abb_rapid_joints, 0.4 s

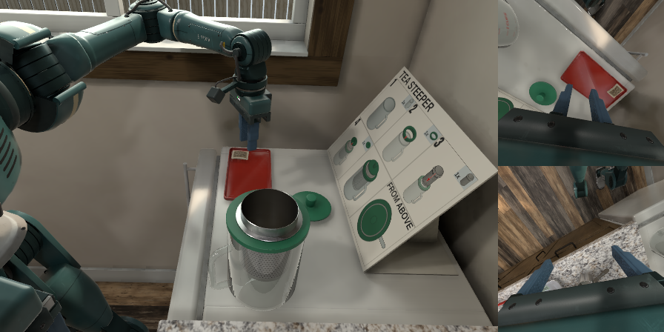R joints 114 51 -92 118 -69 98 -112, 370 -190 250, 0 0 -100, 0 100 0, 110. L joints 117 82 -113 108 -85 91 -113, 390 416 149, 1 -1 -100, -65 76 -1, 32. Torso joints 401. Base. Camera 570 -236 592, -21 77 -61, 96 29 4
T_ROB_R: MoveAbsJ [113.9,51.2,-91.7,118.0,-68.8,97.7,-112.0], vmax, fine, tool0;
T_ROB_R: g_MoveTo 110.0;
T_ROB_L: MoveAbsJ [116.5,81.5,-113.4,108.4,-85.1,90.9,-113.1], vmax, fine, tool0;
T_ROB_L: g_MoveTo 32.4;
Set_torso [401.1];
Set_base [0.0,0.0,0.0];

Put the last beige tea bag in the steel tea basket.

T_ROB_L: MoveAbsJ [111.8,93.3,-114.0,104.2,-91.2,87.5,-119.4], vmax, fine, tool0;
Set_base [-0.2,-0.1,0.0];
